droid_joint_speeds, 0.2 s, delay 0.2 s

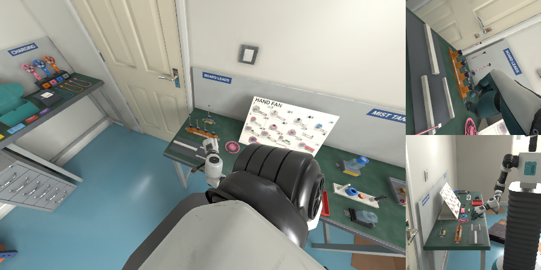R joints -31 15 108 -56 -51 59, 291 -414 876, 11 -57 -81, 85 -37 38, 3, tips 15 34 125, 16 59 126, 7 44 74, -10 40 65, -21 39 59. Torso joints 444. Base. Head -48 52. Camera 39 -60 1540, 41 -46 -79, -74 -67 0

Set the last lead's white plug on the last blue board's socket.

[-0.09, -0.20, -0.18, -0.68, 0.23, -0.16, 0.97, 0.000, 0.000, 0.000, 0.000, 0.000, 0.000, 0.000, 0.000, 0.000, 0.000, 0.000, 0.000, 0.000, 0.000, 0.000, 0.000, 0.000, 0.000, 0.00, 0.00, 0.00]
